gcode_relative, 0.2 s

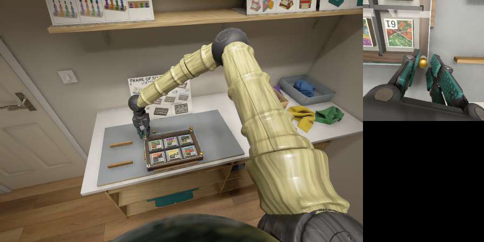R 782 -87 939, 0 0 -100, 43 90 0, 24. Base. Head -24 44. Camera 126 -34 1651, 65 -29 -70, -41 -91 0

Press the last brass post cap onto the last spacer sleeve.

G91 G1 X4.5 Y-5.5 Z11.9
